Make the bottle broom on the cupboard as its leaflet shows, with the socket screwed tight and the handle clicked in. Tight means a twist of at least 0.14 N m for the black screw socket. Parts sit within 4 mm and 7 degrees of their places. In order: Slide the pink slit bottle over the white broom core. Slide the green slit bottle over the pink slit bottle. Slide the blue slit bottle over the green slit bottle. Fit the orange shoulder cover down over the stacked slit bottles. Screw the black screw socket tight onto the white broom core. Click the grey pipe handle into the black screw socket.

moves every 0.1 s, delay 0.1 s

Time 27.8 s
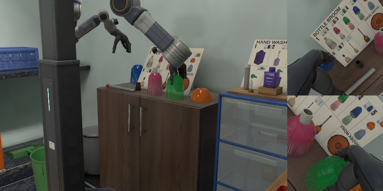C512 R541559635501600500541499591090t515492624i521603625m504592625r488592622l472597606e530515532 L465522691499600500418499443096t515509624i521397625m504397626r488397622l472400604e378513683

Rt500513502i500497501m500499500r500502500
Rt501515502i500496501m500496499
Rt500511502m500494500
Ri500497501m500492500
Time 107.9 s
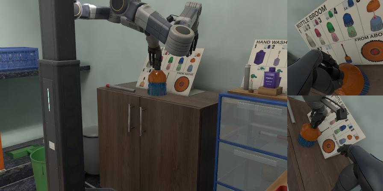C512 R551522609500600500508500600096t515478618i521615618m504616620r488616616l472610598e530503516 L518542660500600500461500408026t516474624i522433625m504432625r487439622l473438609e451466687

L497504499500553500500e461487527
L496504499500553500500e461488523
L496504499500551501500e465487518
L495505499499548501500e478479508
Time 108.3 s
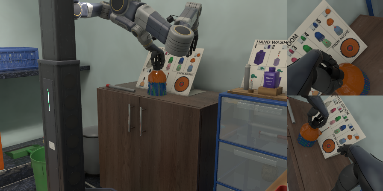C512 R551522609500600500508500600096t515478618i521615618m504616620r488616616l472610598e530503516 L518542660500600500407500462026t515474624i522432626m504432626r487439622l473438609e436459697

L495505499499539500500e491473500
L496504500499528500500e500480496
L496504500500522500500e497493500
L497504501500521500500e491516507
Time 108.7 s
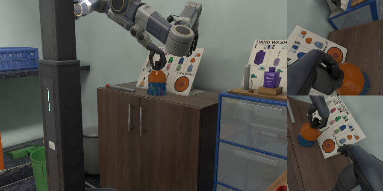C512 R551522609500600500508500600096t515478618i521615618m504616620r488616616l472610598e530503516 L517542660500600500401500513026t515474624i522432626m504432626r487439622l473438609e433450696

L497504501500521501500e486538512
L497504501500524501500e483554512
L497504501500528500500e486564506
L497504501500531500500e491562499
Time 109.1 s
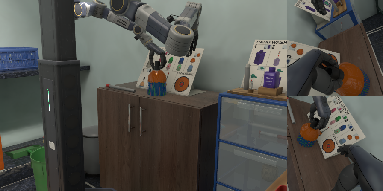C512 R551522609500600500508500600096t515478618i521615618m504616620r488616616l472610598e530503516 L517542660500600500411500546026t515474624i522432626m504432626r487439622l473438609e426470701

L497504501500536500500e506555490
L497504501500544501500
L497505502500550501500
L498505502500553501500t505462483i498524491m500516494
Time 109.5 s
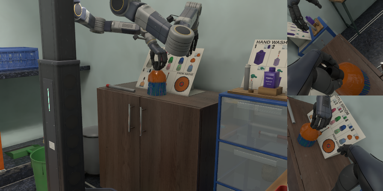C512 R551522609500600500508500600096t515478618i521615618m504616620r488616616l472610598e530503516 L517542660500600500443500582026t515473624i522432626m504432626r487439622l473438609e429484697

L498505501501554500500e554494470
L498505501501553500500e555488464
L498505502501553500500e554487457
L499505502501553501500
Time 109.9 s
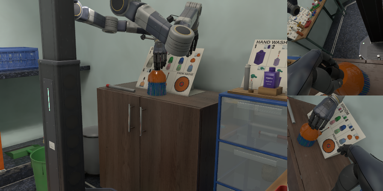C512 R551522609500600500508500600096t515478618i521615618m504616620r488616616l472610598e530503516 L517543660501600499518500598026t516473624i521432626m503432626r487439622l473438609e450482685

L499504501501545501500
L498503500501525500500
hold
hold
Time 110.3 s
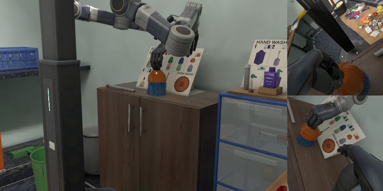C512 R552522609500600500508500600096t515478618i521615618m504616620r488616616l472610598e531503516 L517543661500600499571500570026t517473624i521432626m503433626r487439622l473438609e466479669

hold
L498503501t501476492i499516496m501509497
Lt500496499i500503499m500502499
L498502501t500501500i500499500m500499500r500499500l500499500
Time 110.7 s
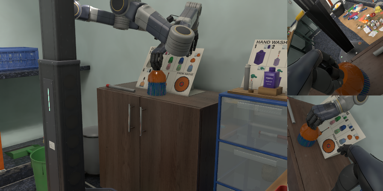C512 R551522609500600500508500600096t515478618i521615618m504616620r488616616l472610598e530503516 L517543661500600499571500570027t517474624i521432626m503432626r487439622l473438609e466478668

L497501501t500502500i500498500m500498500r500497500l500497500
L497499499t500503500i500497500m500497500r500495500l500495500
L497498498500496500500t500506500i500494500m500494500r500491500l500491500
L497498497500478500500t499514500i500488500m501487500r500483500l500487500
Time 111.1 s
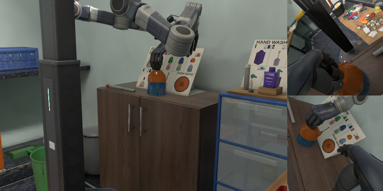C512 R552522609500600500508500600096t515478618i521615618m504616620r488616616l472610598e530503516 L517543661500600500571500570032t517477624i521429626m503430626r487436621l473435609e465479669

L496499498500459500500t498511500i500491500m501490500r500485500l500487500e466506540
L496499500500450500500t499506500i500495500l500490500
L496500500500448500500t499500500l500493500
L498499498499447499500e448512535
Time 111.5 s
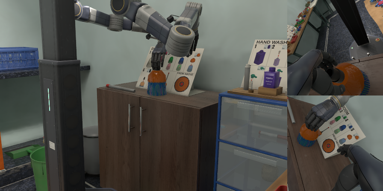C512 R551522609500600500508500600096t515478618i521615618m504616620r488616616l472610598e530503516 L516543660499600501519499598055t516488624i521419626m504419626r487419622l473419609e447483688

L499498498499447499500m500501500
L498499498499448499500e453503523
L499499498500450499500
L499499498500456499500e473482514
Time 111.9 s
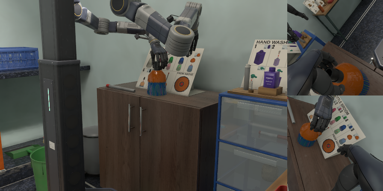C512 R551522609500600500508500600096t515478618i521615618m504616620r488616616l472610598e530503516 L516543660499600500452499588053t515487624i521419626m504419626r487419622l473416609e432484696

L499499499499463499500
L499500499499467499500e494472506
L499500499500469500500e503463503
L499499498500470500500
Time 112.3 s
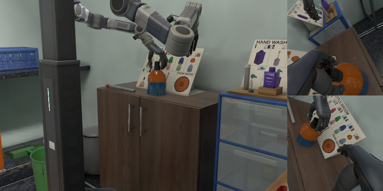C512 R551522609500600500508500600096t515478618i521615618m504616620r488616616l472610598e530503516 L516543659500600500409500541053t515487624i521419626m504419626r487419622l473416609e425470701

L499499498499471500500
L499499499499470500500
L500500499500465500500
L501499499500460499500e520514492
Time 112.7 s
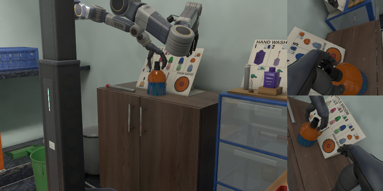C512 R551522609500600500508500600096t515478618i521615618m504616620r488616616l472610598e530503516 L516542659499600500400499497053t515487624i521419626m504419626r487419622l473416609e429469700

L501499500500455499500
L501499501500450500500e537515481
L500500501501448501500
L500500500501447501500e543515470
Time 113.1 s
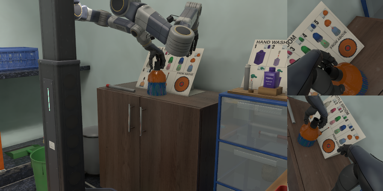C512 R551522609500600500508500600096t515478618i521615618m504616620r488616616l472610598e531503516 L517542659501600499426500433053t515487624i521419626m504419626r487419622l473416609e443475693

L499500500500447501500
L499500501500447501500e535513467
L498501501500447501500
L498500500500448501500e528507467
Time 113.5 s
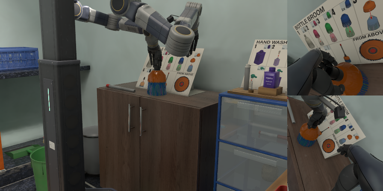C512 R552522609500600500508500600096t515478618i521615618m504616620r488616616l472610598e530503516 L518542659501600499485499401053t515487624i521419626m504419626r487419622l473416609e454480682

L497500500500462501500e520496477
L498499500500483500500
L498499500500496500500
hold
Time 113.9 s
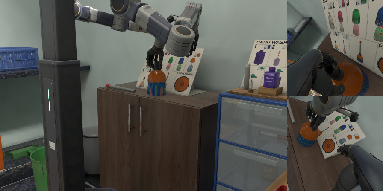C512 R552522609500600500508500600096t515478618i521615618m504616620r488616616l472610598e530503516 L518542659500600500540500408053t515487624i521419626m504419626r487419622l473416609e462480673

Lt500499500i500501500m500502500r500501500
L499500502t500495500i500505500m500506500r500505500l500504500
L499500504
L499499504t500495500i500505500m500506500r500505500l500504500
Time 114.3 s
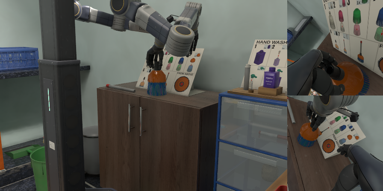C512 R551522609500600500508500600096t515478618i521615618m504616620r488616616l472610598e530503516 L518542660500600500539500408050t515486624i521420626m504422626r487420622l473417609e462480673

L498499502t500496500i500506500m500506500r500505500l500504500
L498499501501500500500t500496500i500506500m500506500r500505500l500504500
Lt500496500i500506500m500506500r500505500l500504500
Lt500496500i500506500m500506500r500505500l500504500
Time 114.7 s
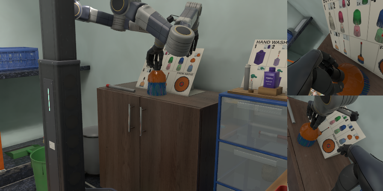C512 R551522609500600500508500600096t515478618i521615618m504616620r488616616l472610598e530503516 L518542661500600500539500408037t515481624i521428626m504429626r487427622l473423609e462480673

Lt500496500i500506500m500506500r500505500l500504500
Lt500501500i500507499m500501499r500505500l500504500
Lt500491498m501503498r500508500l500508500
Lt502474493i499512496m501507497l500510500
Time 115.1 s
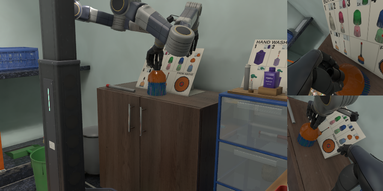C512 R551522609500600500508500600096t515478618i521615618m504616620r488616616l472610598e530503516 L518542661500600500539501408031t515479625i521433626m503434626r488433622l473428609e462480673

Lt503467490i499514495m501509497
Lt503470490i499515495
Li499517494m500511496r500501500l500502500
L498503500r500501500
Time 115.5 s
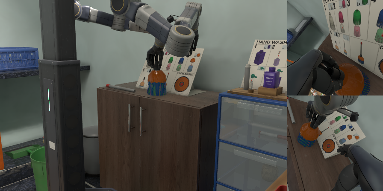C512 R552522609500600500508500600096t515478618i521615618m504616620r488616616l472610598e530503516 L518542661500600500539501408027t516475624i522433626m504433626r488440622l472437609e462480673

L499510500
L498511499499514500500t502470489i498518494
L498510499499535500500t503465487i498519493m501512496e485496520
L498510499499548501500t503462485i499522493m501513496e478490528
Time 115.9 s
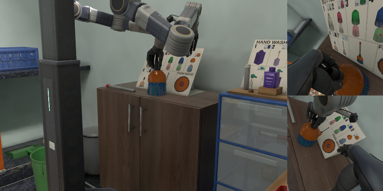C512 R551522609500600500508500600096t515478618i521615618m504616620r488616616l472610598e530503516 L518543661500600501532501405027t517475624i522433625m503434625r488440622l472438609e461481674

L497510499499552501500t503461484i499523492e473489530
L497510499499553501500t503461483e469489530
L496510499500553501500e464490530
L495510499500553501500e461490528
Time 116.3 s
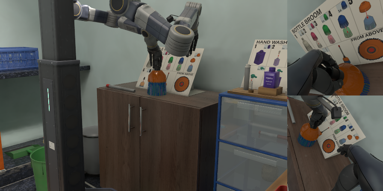C512 R551522609500600500508500600096t515478618i521615618m504616620r488616616l472610598e530503516 L518543660501600501450501413026t517475624i520433625m503434625r488441622l472438609e446473690

L495510499499553501500e461488524
L495510499499552501500e463486520
Re500500500 L494511499499549502500e471484513
L494511499499544502500e486476505
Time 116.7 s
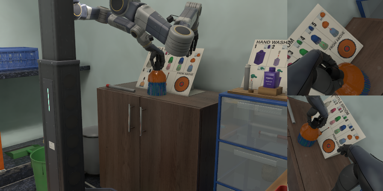C512 R551522609500600500508500600096t515478618i521615618m504616620r488616616l472610598e531503516 L518543660501600501404501473026t519474623i520432625m502434625r488441622l472438609e432464699

L495511499499534501500e496477500
L495510500500526501500
L495510500500524501500
L496510501500524501500
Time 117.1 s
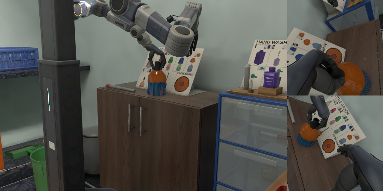C512 R551522609500600500508500600096t515478618i521615618m504616620r488616616l472610598e530503516 L517543660501600501402500520024t524473623i519432626m502436625r488441622l472438609e430457699

L496510501500527502500e486550507
L495510501500530502500t494464485e487566503
L495510501499532501500e494561496
L495510501500536501500e508552488
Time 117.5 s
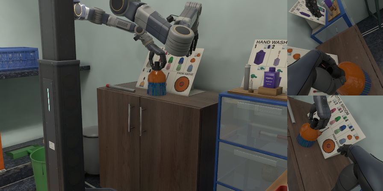C512 R551522609500600500508500600096t515478618i521615618m504616620r488616616l472610598e530503516 L517543660501600500414500552023t527472623i519431626m502437625r488441622l472438609e425472701

L495510501501545502500
L496511501501551502500
L497511501501554501500
L497511501501554501500e554493470
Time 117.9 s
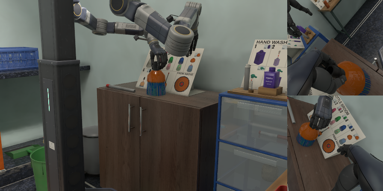C512 R551522609500600500508500600096t515478618i521615618m504616620r488616616l472610598e530503516 L517543661501600500470501595022t530471622i519431626m502437624r488441622l472438609e439486692

L497511502501554502500e556488462
L498511502501554501500e556490453
L498510502501554501500
L498510501502544501500
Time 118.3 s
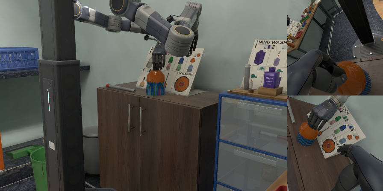C512 R551522609500600500508500600096t515478618i521615618m504616620r488616616l472610598e530503516 L517544661501600499547501588020t533469622i518431626m502438624r488441622l472438609e462480674

L498510500501523500500
L498509501501507500500
L497510502
hold
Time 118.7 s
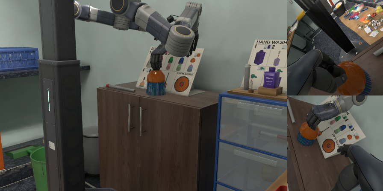C512 R551522609500600500508500600096t515478618i521615618m504616620r488616616l472610598e530503516 L517544661500600499571501571020t533469622i518431626m502438624r488441622l472438609e466479667

R496500503500498500500 Lt496481494i501515496m501505498
R490500509500495500500 L497509502t499498500i500501500m500501500
R485500514500493499500 Lt500501500i500499500m500499500r500498500l500498500
R483500515500493499500 L497508502t499502500i500497500m500497500r500497500l500497500
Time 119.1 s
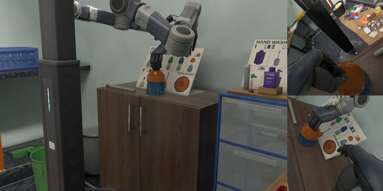C512 R549522611500600500503500600096t515478618i521615618m504616620r488616616l472610598e532503519 L517544661499600499571501570021t534471622i518430626m502438624r488440622l472438609e466479668

R487500511500495500500e506497506 L498503502t499503500i500496500m500496500r500495500l500495500
R493500506 L498498502t495508501i500493500m500491501r500490500l500491500
R497499501 L498487501t488516502i502485500m500485501r500487500l500484500
L498472499t486513502i503488500m502485501r500488500
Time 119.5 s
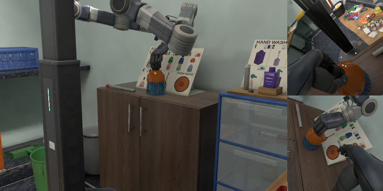C512 R545522615500600500497500600096t515478618i521615618m504616620r488616616l472610598e534502520 L517543661499600500571501570033t531476623i518424625m502431624r487433622l472431610e466478669

L495461499500497499500t488508501i502497500m502491500r500489500l500490499
L489457499500490500500t493502500i501503500e483481526
L481465501500480500500t496500500e469486538
L472483502500470500500e454501546
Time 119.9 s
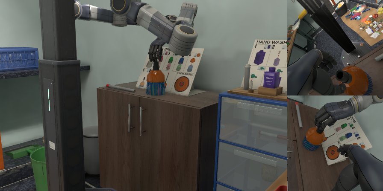C512 R545522615500600500497500600096t515478618i521615618m504616620r488616616l472610598e534502520 L515529661500600500566500575053t518487624i520418625m504419625r487420622l472418609e461473676

L467497502500463500500t498500500e441512546
L466504503499459500500e434514540
L468508504499458500500e432515531
L471514507499458500500e433516522
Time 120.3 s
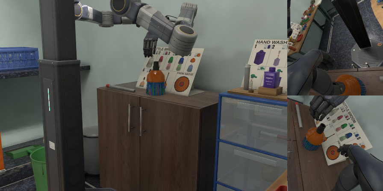C512 R545522615500600500497500600096t515478618i521615618m504616620r488616616l472610598e534502520 L501526663500600501513499599052t515486624i521419625m504419625r487419622l472418609e430476699

L475518511499458499500e435516514
L478522515499459499500e438515507
L480524517499459500500
L481526518500459500500
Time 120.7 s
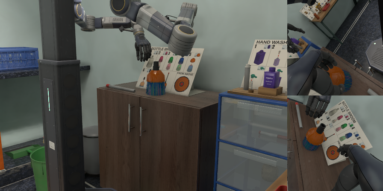C512 R545522615500600500497500600096t515478618i521615618m504616620r488616616l472610598e534502520 L492533667500600501459500591052t515486624i521419625m504419625r487419622l472418609e409481703

L481526518500459500500e450509493
L481525517500459500500e455503492
L481525517500459500500e462501491
L481525517500459500500
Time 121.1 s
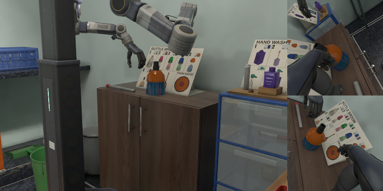C512 R545522615500600500497500600096t515478618i521615618m504616620r488616616l472610598e534502520 L483546676499600500410499543052t515486624i521419625m504419625r487419622l472418609e383485699

L481526517500459500500
L481526517501459499500
L481525518501458499500
L481525518501458500500
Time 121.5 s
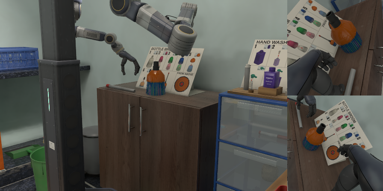C512 R545522615500600500497500600096t515478618i521615618m504616620r488616616l472610598e534502520 L475557684500600500402500482052t515486624i521419625m504419625r487419622l472418609e371498689

L483524518501460501500
L485521515500466501500
L488516511500475501500
L493508506501487501500
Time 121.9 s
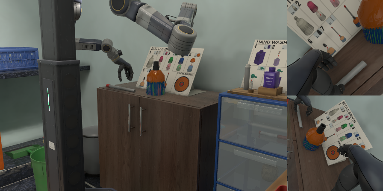C512 R545522615500600500497500600096t515478618i521615618m504616620r488616616l472610598e534502520 L468567691501600499425500434052t515486624i521419625m504419625r487419622l472418609e369516674

hold
hold
hold
hold
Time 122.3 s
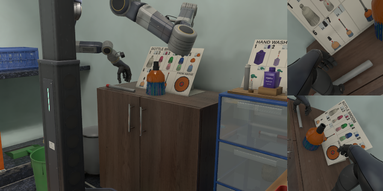C512 R545522615500600500497500600096t515478618i521615618m504616620r488616616l472610598e534502520 L468568692500600500430500429052t515486624i521419625m504419625r487419622l472418609e369517673

hold
L499501499
L500501499
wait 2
L498511498499499500500t500498500i500502500m500502500r500502500l500502500
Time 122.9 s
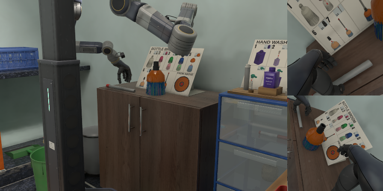C512 R545522615500600500497500600096t515478618i521615618m504616620r488616616l472610598e534502520 L468568692500600500430500429052t515486624i521419625m504419625r487419622l472418609e370517673

L497522498t500496500m500501500
L498526499t500490499i500505499m500502500
L499524500t500497500i500502500
L499515499t500502500i501500500
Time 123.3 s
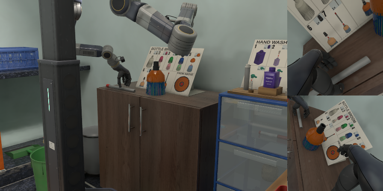C512 R545522615500600500497500600096t515478618i521615618m504616620r488616616l472610598e534502520 L467577691500600499430499428044t515480624i521423625m504421625r488421622l472419609e370520670

Lt500505501
Li500499500
hold
hold
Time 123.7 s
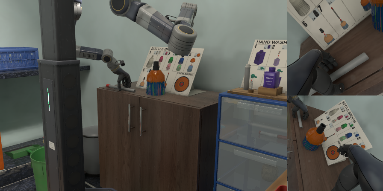C512 R545522615500600500497500600096t515478618i521615618m504616620r488616616l472610598e534502520 L467580691500600499430499428048t515485625i521422625m504421625r488421622l472419609e370520669

hold
hold
L500499500
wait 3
Lt500495500i500505500m500504500r500505500l500507500
hold
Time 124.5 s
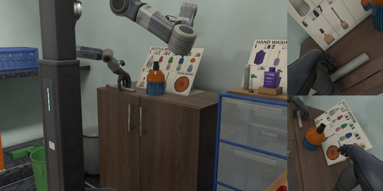C512 R545522615500600500497500600096t515478618i521615618m504616620r488616616l472610598e534502520 L467580691500600499430499428046t515484625i521423625m504422625r488422622l472421609e370520670

Lt500495500m500504500r500505500l500507500
Lt500495499i500504500m500504500r500505500l500506500
Lt500496500i500504501m500504501r500505500l501506500
Lt500496500i500504500m500504500r500505500l501506500
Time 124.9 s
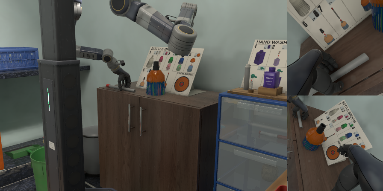C512 R545522615500600500497500600096t515478618i521615618m504616620r488616616l472610598e534502520 L467580691500600499430499428034t515477624i521429625m504428625r488429622l472430609e370520670

Lt500497500i500505500m500505500r500505500l500505500
Lt500496500i500507500m500505500r500505500l500504500
Lt500496500m500505500r500505500l500504500
Lt500496500i500506500m500505500r500505500l500504500
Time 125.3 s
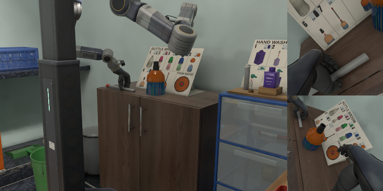C512 R545522615500600500497500600096t515478618i521615618m504616620r488616616l472610598e534502520 L467580691500600499430499428024t515473624i521435626m504433625r488435622l472436609e370520670

Lt500496500i500507500m500505500r500505500l500504500
Lt500496500i500507500m500505500r500505500l500504500
Lt499500500i500502499m500505500r500505500l500504500
Lm500505500r500501500l500504500
